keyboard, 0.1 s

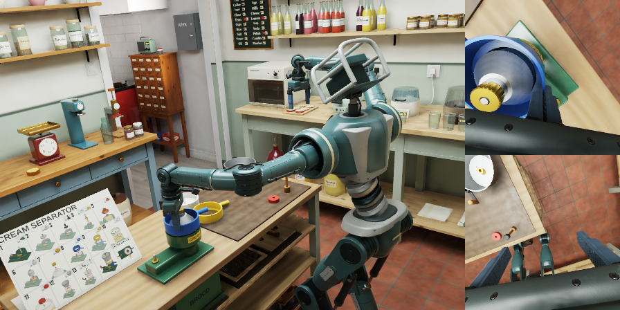R 287 472 1909, 0 100 0, 77 0 64, 110. L -268 712 1236, 0 100 1, -11 1 -99, 2. Base. Camera 870, -3 35 94, 100 10 0

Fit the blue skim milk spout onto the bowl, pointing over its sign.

L> f2 x2
